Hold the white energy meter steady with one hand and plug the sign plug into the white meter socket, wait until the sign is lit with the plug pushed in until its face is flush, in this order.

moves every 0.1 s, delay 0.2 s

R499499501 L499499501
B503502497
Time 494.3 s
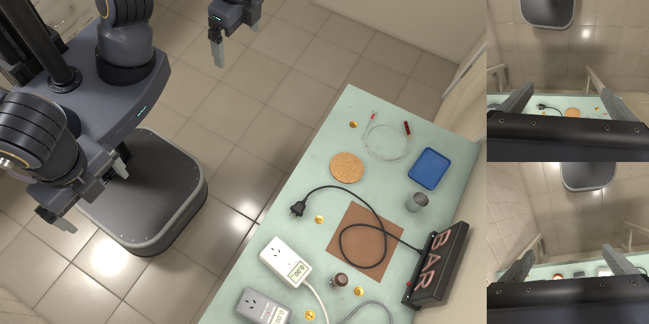C564 R437649305500600500558500582110e362577324 L495645388500600500558500581110e450576451

B512506490
B524512480
B536518471
B546523463
L502501500 B552526458
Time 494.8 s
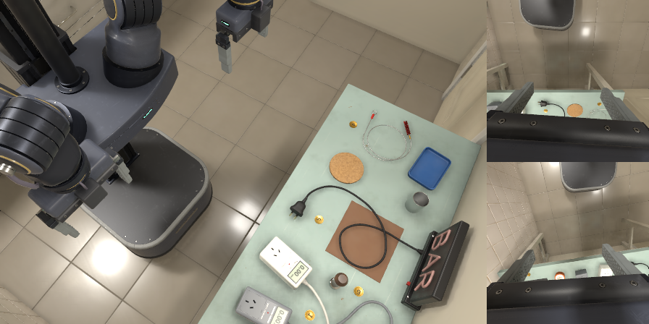C564 R441649301500600500562500578110e368577324 L504645380500600500562500578110e463576446

B556528454
R500500500 B557528454
B556527455
B549524460
B542521466
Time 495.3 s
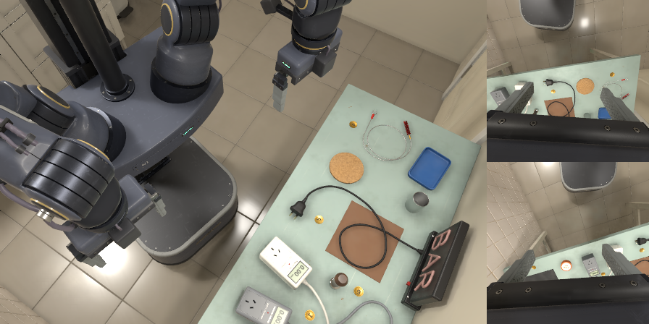C564 R457649286500600500574500567110e387577321 L531645355500600500574500567110e500577426

B531516474
B519510484
hold
hold
hold
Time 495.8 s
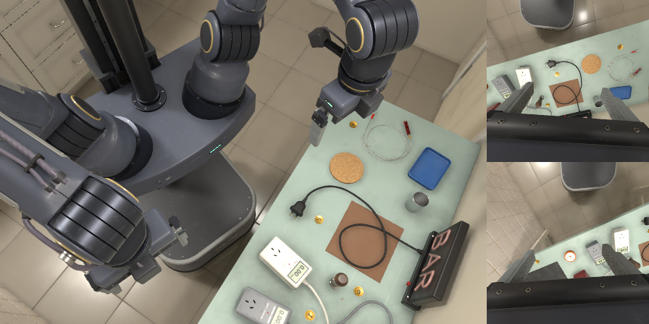C564 R462649279500600500579500561110e395577319 L542645341500600500579500561110e517576415

hold
hold
hold
hold
R500500501 L499500501
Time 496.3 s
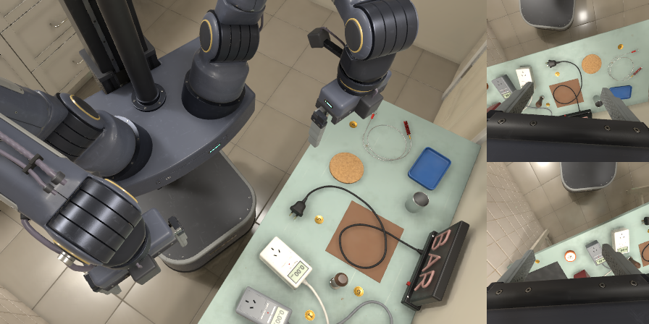C564 R462649278500600500579500561110e396577319 L542645340500600500579500561110e517577414

R504503503499500499500 L499504500500496502500
R508508505497499497495 L498508499500492505494
R513512508495498496500 L497513499500488508500
R516514510495498495492 L496516499500486510489
R518516511495498495500 L496518498500484510500
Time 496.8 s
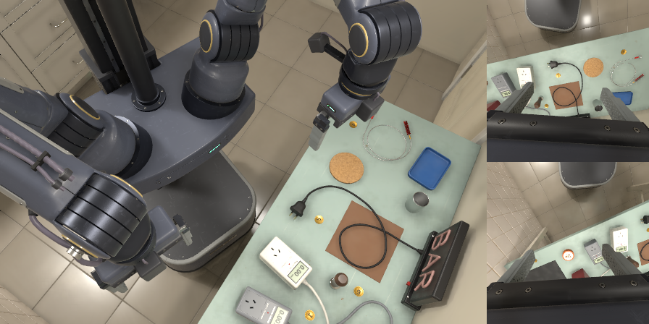C564 R465653280503600496579500562105e396577319 L541649340493600500572505569110e518577412

R517516510494499495496 L496517498500484510493
R517516510494498494500 L496517497500484510500
R518516510494498494497 L496516497500484510496
R518516510494498495500 L496517497499484510500
R518516510494498495497 L496517498499484511496
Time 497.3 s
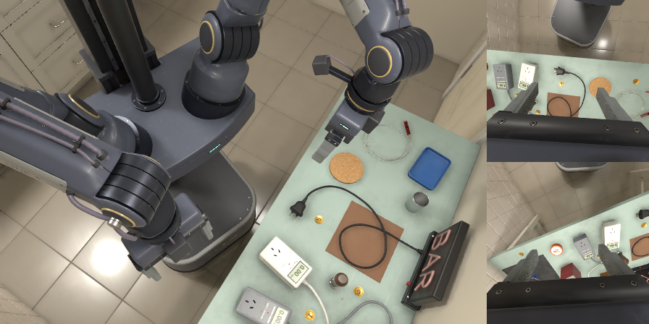C564 R476663286514598485576499565095e398577318 L539659338473596495544517588091e521578408

R517516510494498494500 L496517498500484511500
R517516511494499494496 L496517497500484510495
R518516511494499495500 L496517496500484510500
R518516510495498495497 L497516496500484510496
R517516510495498494500 L497516496500484511500
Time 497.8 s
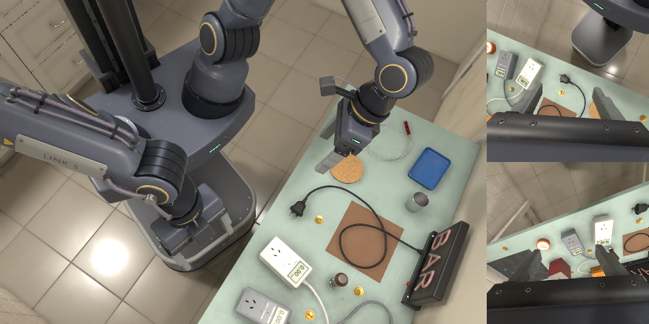C564 R485671290522595476575499567088e404577316 L538668336459590485515523596082e525579405

R517516510494498494497 L497516496499484511496
R517516510494498494500 L497517497499484510500
R518516511494498495497 L498517497500484510496
R518516511494498495500 L498516496500484510500
R517516510494498495500 L498516496500484510495
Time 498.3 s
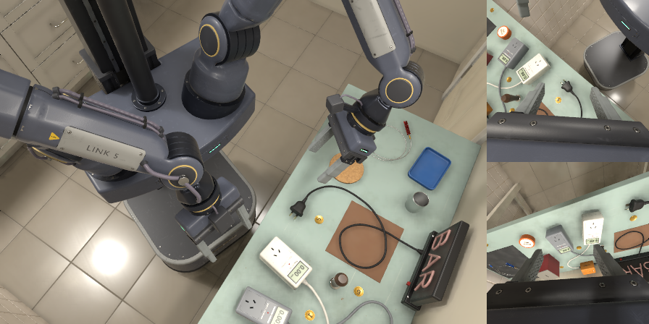C564 R495680296532589468572499570079e415578314 L537677334449581471482522596070e530582401

R516517510495498494500 L497516496500484511500
R515517509495499495496 L498516496500484510496
R514519508495499496500 L498516495500484510500
R512520507496499496500 L498516496500484510500
R510522506497499496500 L498520496500484510500
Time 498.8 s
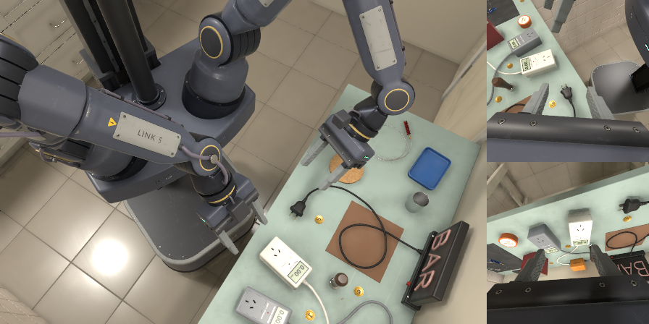C564 R504689300541582460570500572075e431580316 L536686331445571455451516586061e536586398

R509523506497499496500 L498526495499484510497
R508523506497499497500 L498533495499484510500
R507522505497499497500 L499538496500484510500
R505517504 L499533498500488508500
R503512503499499498500 L499525499500491506500
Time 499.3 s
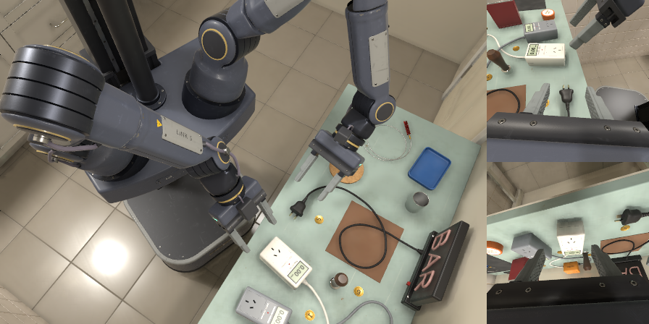C564 R509702303546578457568500573075e447587313 L536701329448560439426504567058e548596394

R501505502 L499511499
hold
hold
R499499500
hold
hold
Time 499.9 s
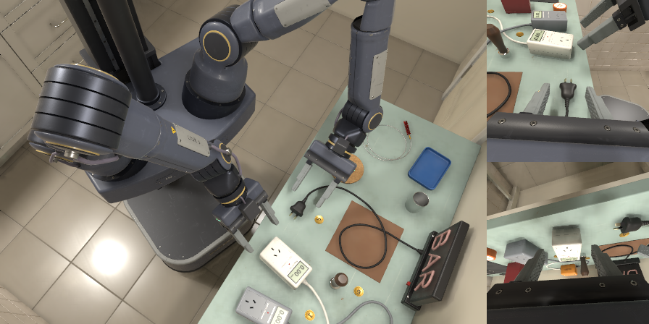C564 R510705304548576457568500574075e451590312 L536708328450557435421500561058e553602392

hold
R498499499 L498498500
hold
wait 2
R502504498 L497505499500499500497
R505509494 L494510497500499500495
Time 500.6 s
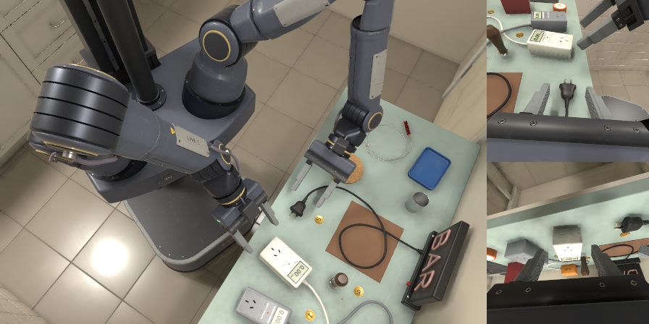C564 R510705304548576457568500574075e451590312 L536708328450557435421500561058e553601392

R508514491 L494514495500500500500
R509516491 L494515495
R509516491 L495515496
R508514491 L496512498500500500497
R506512493 L498509499
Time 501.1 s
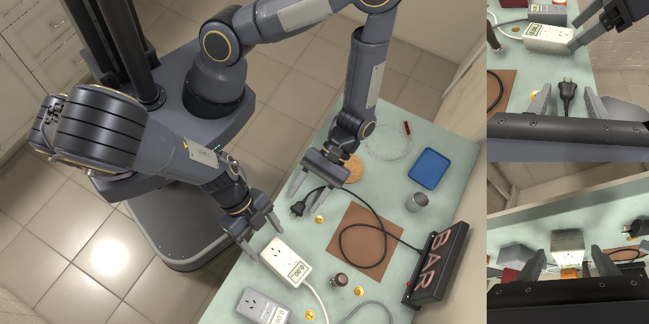C564 R515713299547576456568500574075e457597307 L533716326450557435421500561050e557607389

R504508496 L499506499
R502503499
hold
hold
R498499500500500500475 L499499500500500500460
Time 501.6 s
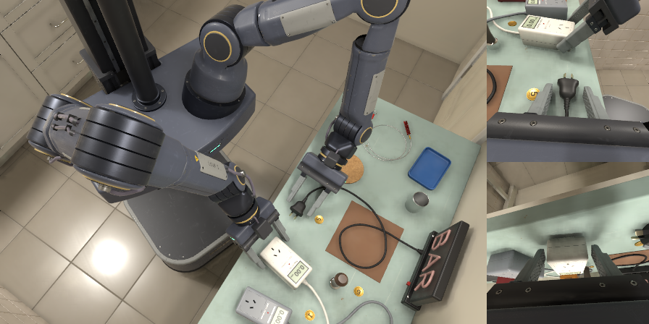C564 R517716297548576457568500574075e460601305 L533718325450557435421500561050e559610388

L499499500500500500460
L499500500500500500460
hold
L499499501500500499465
hold
L498499500500500500500
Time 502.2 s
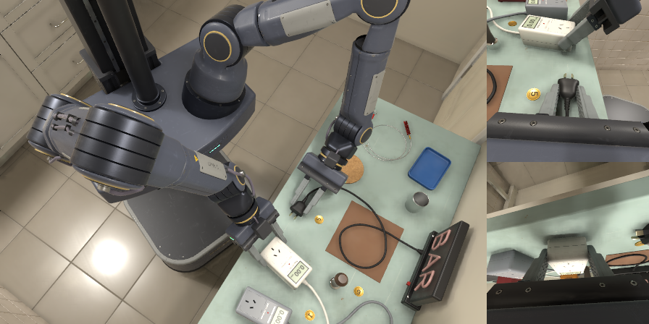C564 R516716297547576456568500574060e460600305 L533718325450557435421500561028e559610388

hold
hold
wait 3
L502489500500496497500
L506477499501492495500
L509464499501488492500
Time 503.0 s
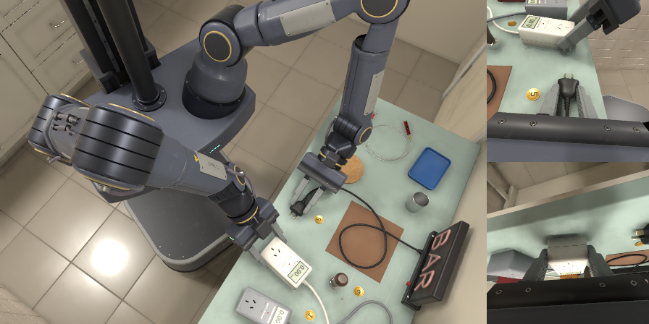C564 R517716297547576456568500574060e460600305 L533718325451558435420500560028e558609389

L511458498501486491500
L511459496501484491500
L509465493500483492500
L506475492500483493500
L503484490500483494500e481486500
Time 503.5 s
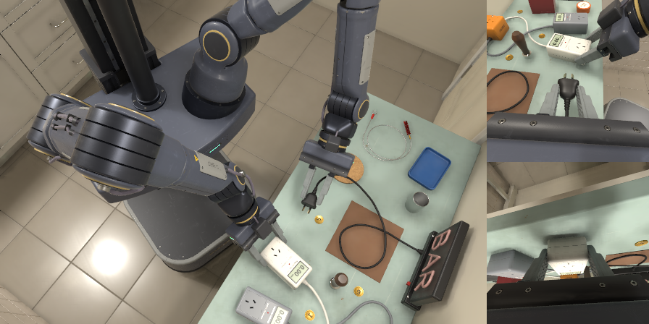C564 R516716297548576456568500574060e460601305 L539699324477564427409512539028e542590402

L501491488500483496500e480487485
L500494487501483497500e476488474
L500495487501482498500e473488471
L500495487502481499500e469489470
L499495487503481502500e466490472
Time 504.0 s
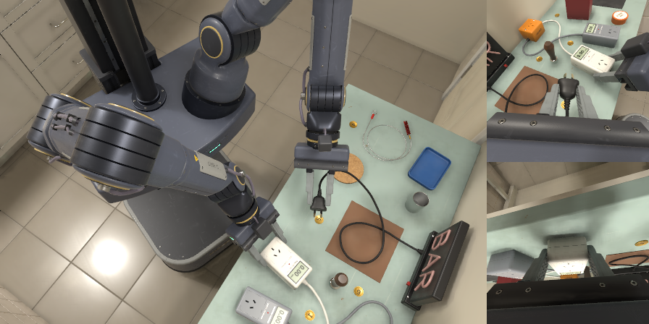C564 R516716297547576456568500574060e460600305 L540692318505566425402519510028e530583394

L499496488503483504500e464492473
L498496488504484505500e457493472
L497496487505485506500e455494475
L497495487506485508500e463497482
L496496488508486509500
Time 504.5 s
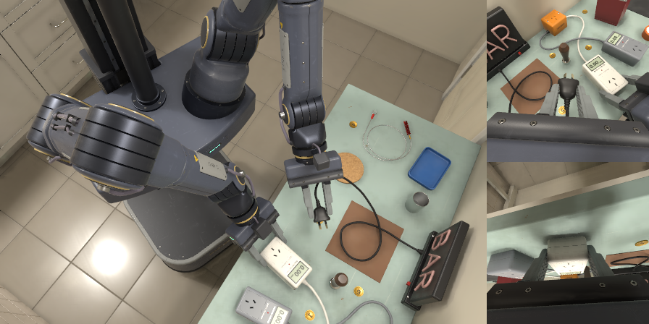C564 R516716297547576456568500574060e460601305 L540691311524572434403513480028e510578381

L495496489509487511500
L495498490509489512500
L495498490510490512500e519504500
L495498491512491512500e526507500
L496497493512492512500e529509499
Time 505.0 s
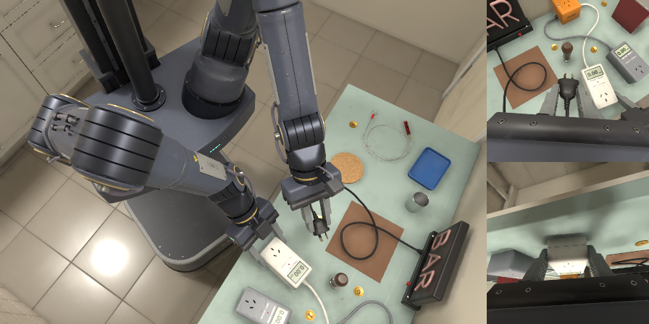C564 R516716297547576456568500574060e460600305 L538690304522585452409500458028e508579378

L495497494512493512500e528511495
L494497494512493512500e527513491
L493497494513494512500e526515488
L493498494513495513500e525518485
L494498495514495512500e524521483
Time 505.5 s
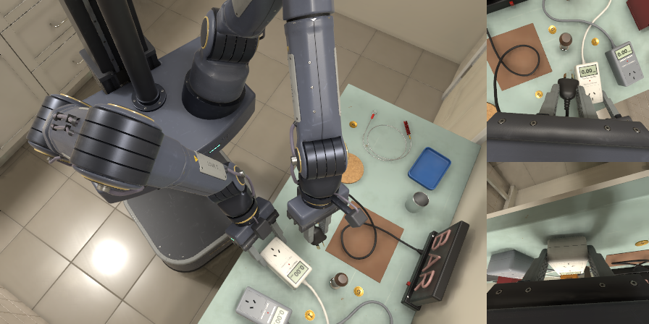C564 R516716297547576456568500574060e460600305 L536688300507597475417492445028e522584375

L492499495514495512500e524524481
L490502496514496511500e522526479
L488506497515496511500e521529477
L486509498515496511500e520532476
L483511499515496511500e518535475
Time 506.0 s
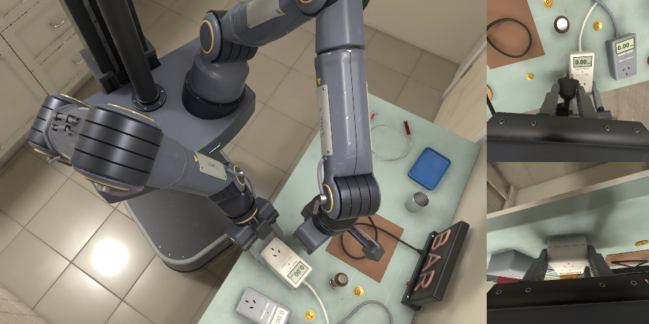C564 R516716297547576456568500574060e460600305 L532689297486599501425490435028e534597365

L480514500515497510500e516538475
L479516500516497509500e513541474
L479517500516497509500e510544474
L480516500515498509500e507544476
L485512500511499507500e503534482
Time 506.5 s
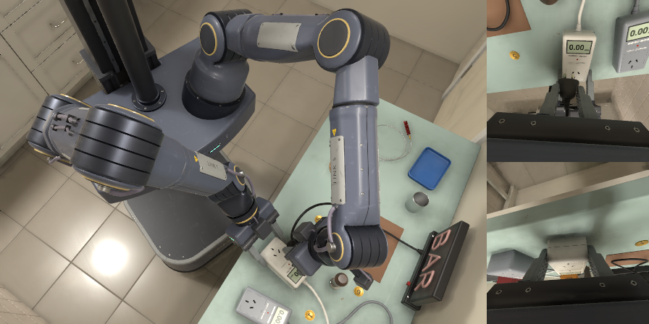C564 R516716297547577457568500574060e460600305 L522696296467590527431496428028e542617353

L490507500507499504500e500522488
L494503501503499502500
hold
L499499501500500500500
hold
